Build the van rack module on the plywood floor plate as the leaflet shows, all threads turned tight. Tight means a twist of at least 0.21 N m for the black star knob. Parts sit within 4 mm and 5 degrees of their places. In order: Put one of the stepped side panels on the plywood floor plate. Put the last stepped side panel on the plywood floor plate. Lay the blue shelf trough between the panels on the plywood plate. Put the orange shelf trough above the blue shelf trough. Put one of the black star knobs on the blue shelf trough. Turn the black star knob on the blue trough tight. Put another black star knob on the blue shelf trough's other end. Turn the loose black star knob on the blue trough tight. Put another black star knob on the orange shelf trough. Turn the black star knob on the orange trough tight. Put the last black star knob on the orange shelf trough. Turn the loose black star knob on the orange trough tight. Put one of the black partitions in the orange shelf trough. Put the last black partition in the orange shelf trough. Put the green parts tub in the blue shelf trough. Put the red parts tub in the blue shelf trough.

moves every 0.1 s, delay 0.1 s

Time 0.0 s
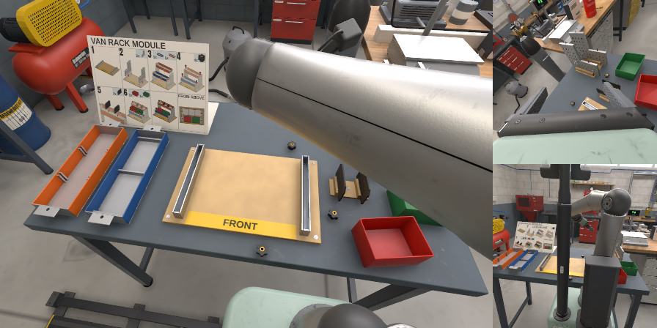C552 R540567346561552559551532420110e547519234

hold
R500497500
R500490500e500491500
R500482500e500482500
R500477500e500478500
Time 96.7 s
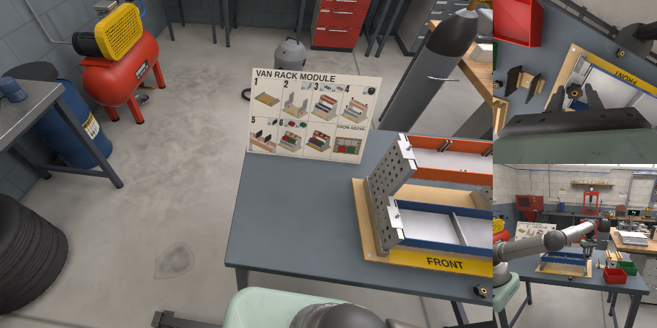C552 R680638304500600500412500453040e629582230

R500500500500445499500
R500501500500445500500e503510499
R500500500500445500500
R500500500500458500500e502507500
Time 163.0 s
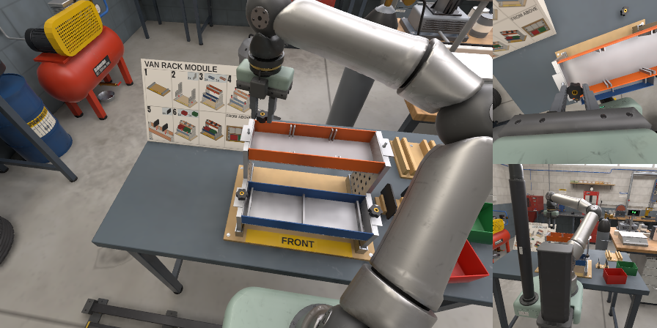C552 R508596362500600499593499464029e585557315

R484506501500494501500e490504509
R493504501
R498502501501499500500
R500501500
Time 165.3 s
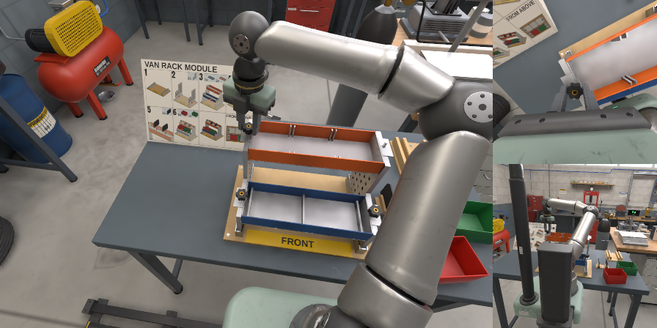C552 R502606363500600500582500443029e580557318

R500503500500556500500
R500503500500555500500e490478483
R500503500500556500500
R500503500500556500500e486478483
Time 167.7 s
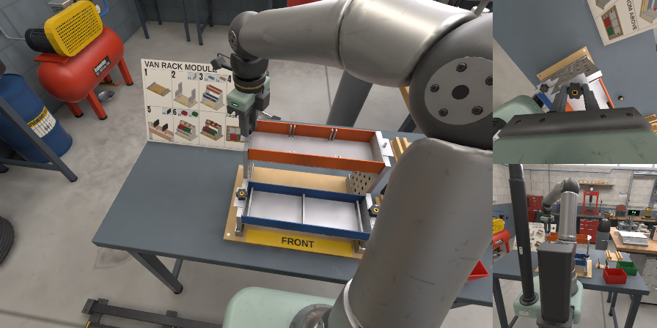C552 R502607363500600500554500584029e545524287

R500503500500500500511
hold
hold
hold
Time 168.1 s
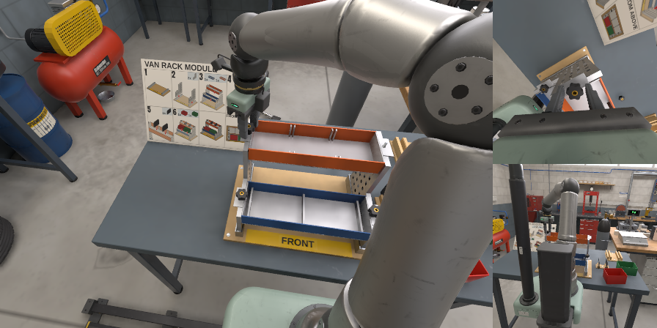C552 R502607363500600500555500584040e545524287

R499499500500488500500
R499500500500466500500
R500500500500450500500
R500500500500446500500e512503505
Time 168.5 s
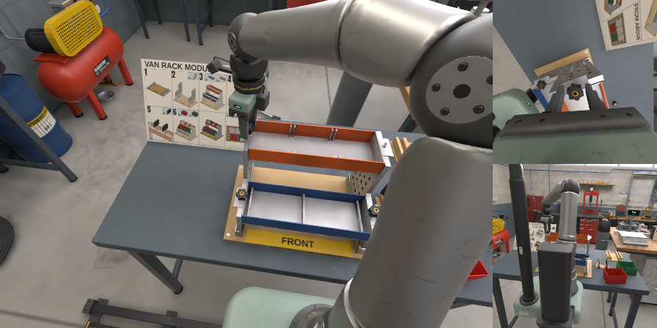C552 R502607363500600500533500594040e546524287

R500500500500445500500
R501500500500445500500
R500500499500445500500e514505508
R500501500500445500500
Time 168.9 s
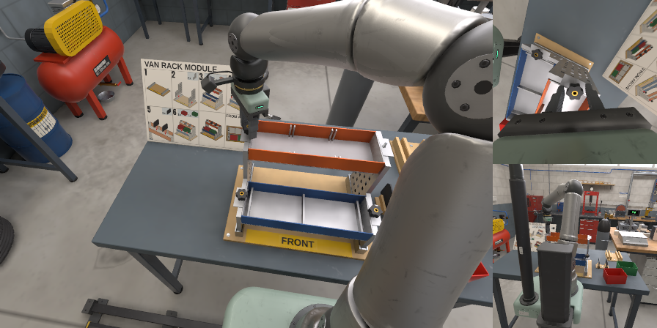C552 R502607363500600500452500588040e550526289

R500501501499445500500
R499500500499445500500e517509512
R500500500500446500500
R501500500500446500500e520512513
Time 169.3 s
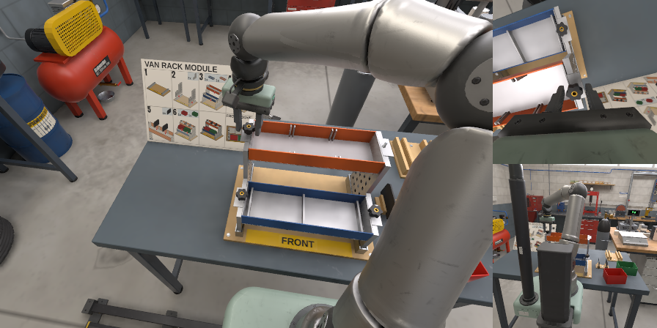C552 R502607363500600500403500523040e558529294

R499500499500445500500
R500501500500445500500e521516516
R500500500500445500500
R500500500500446500500e519519518
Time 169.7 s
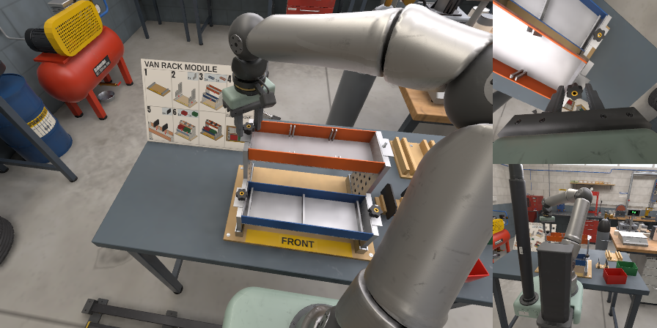C552 R502607363500600500418500443040e566535300

R500501500500446500500
R500501500500445500500e516522519
R500500500500445500500
R500500500500446500500e513523518
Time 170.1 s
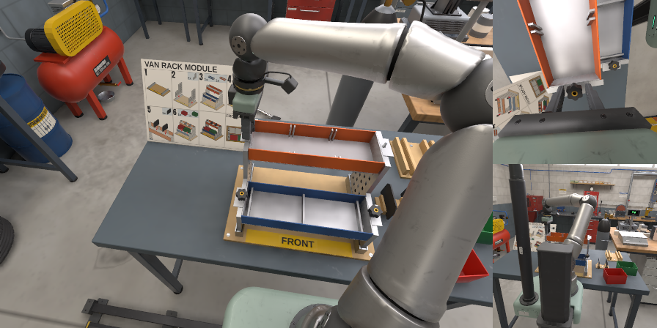C552 R502607363500600500487500401040e574544308

R500500500500446500500
R500501500500445500500e509524518
R500500500500445500500
R500500500500445500500e506524517
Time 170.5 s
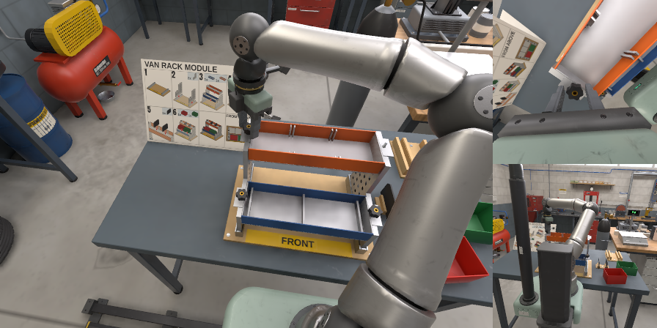C552 R502607363499600500564500423040e580554316

R500500500501445500500
R500501500501445500500e503524515
R500500500500458500500
R500500500500480500500
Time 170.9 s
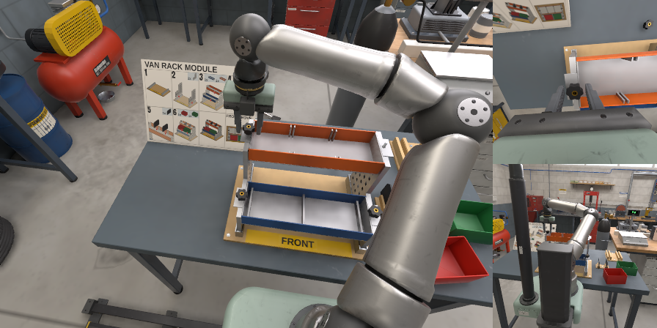C552 R502607363500600500600500497040e582564323

hold
hold
R499501501500501500460
hold
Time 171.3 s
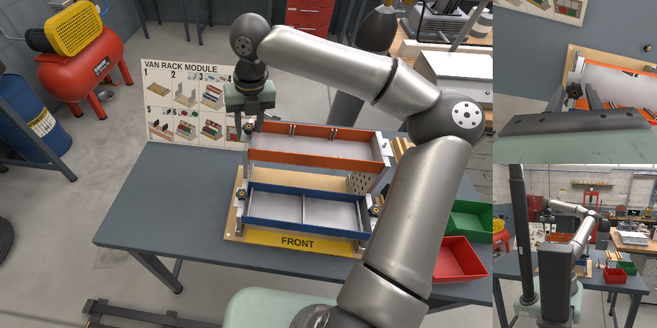C552 R502607363500600500599500514040e582566324

R500500500
hold
R500500500500512500500
R500500500500534500500e498487493
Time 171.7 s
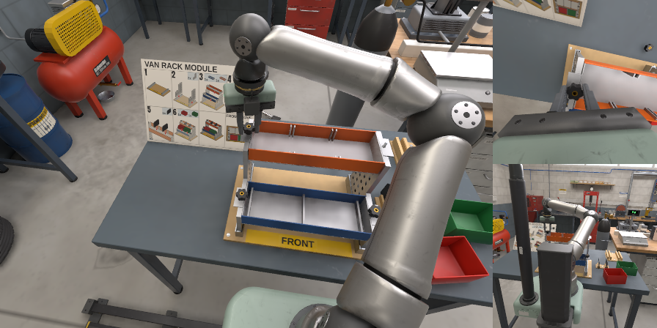C552 R502607363500600500599500514029e582566324

R500500500500550500500
R500500500500554500500e495477486
R500500500500555500500
R500500500499555500500e492477484
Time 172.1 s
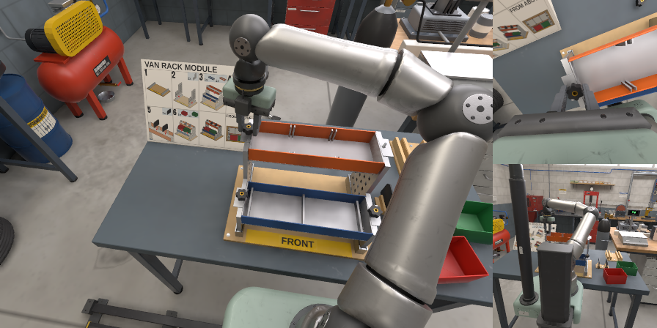C552 R502608363500600500587500451029e581559319

R500500500500555500500
R500500500500555500500e490477483
R500500500500555500500
R500500500500555500500e486478483
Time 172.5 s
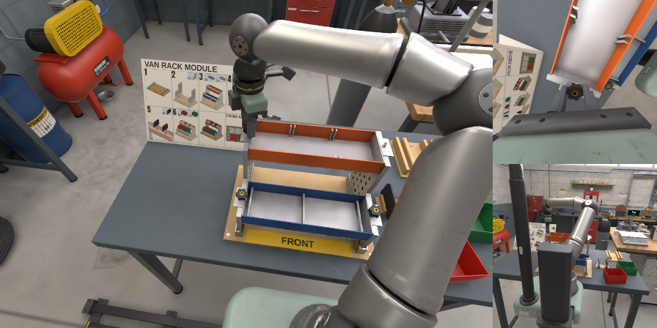C552 R502607363500600500522500402029e577548311

R500500500500555500500
R500500500500555500500e483480483
R500500499500555500500
R500500499500554500500
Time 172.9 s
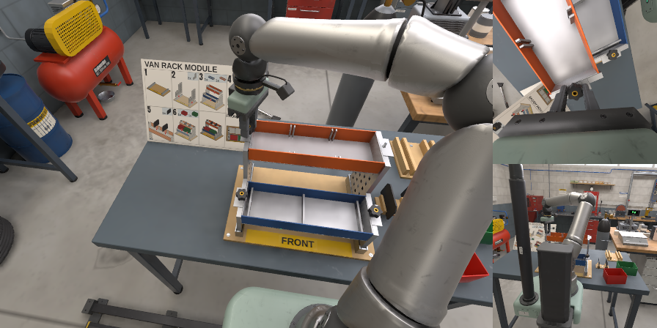C552 R502607363500600500442500419029e570538304

R500500499500554500500e481484485
R500500499500555500500
R500500499500555500500
R500500499500554500500e482490488
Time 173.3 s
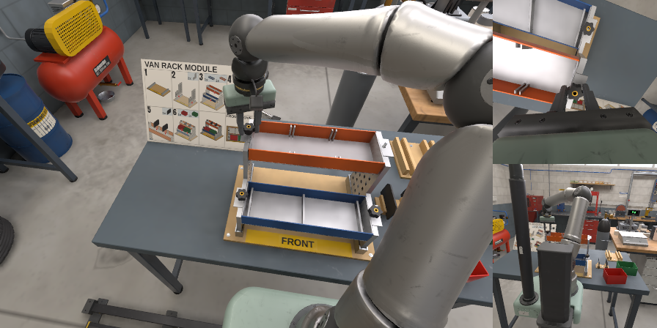C552 R502608363500600500401500489029e561531296

R500500499500554500500
R500500499500555500500
R500500499500555500500e486494492
R500500499500555500500
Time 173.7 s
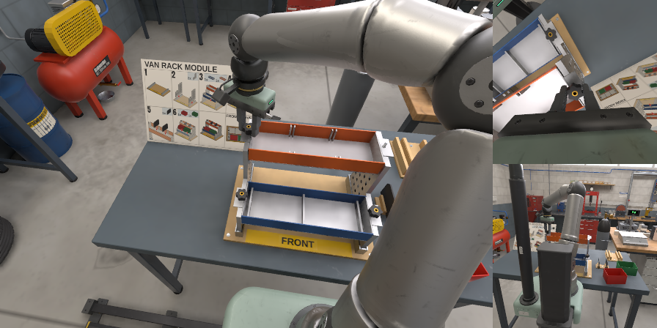C552 R502608363500600500425500566029e553527291

R500500500500555500500
R500500500500554500500
R500500500500554500500e491497495
R500500500500555500500
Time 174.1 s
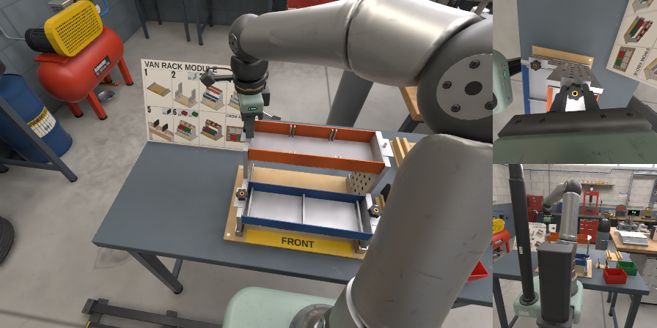C552 R502608363500600500498500600029e547525288

R500500500500543500500
R500500500500520500500
hold
hold
